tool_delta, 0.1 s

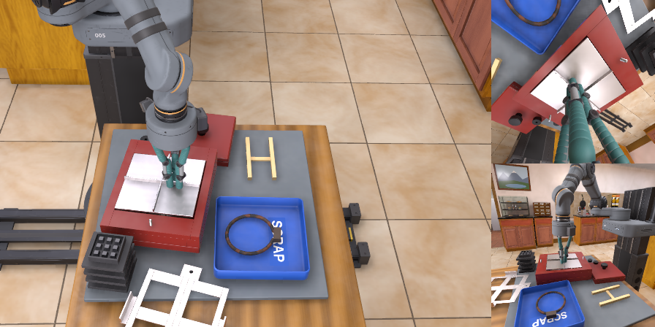R -110 945 825, 0 100 -3, -11 -3 -99, 8. Base. Camera 1895, 3 73 68, 100 -5 0

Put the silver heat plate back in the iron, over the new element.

R501500509503497500492 B500500500
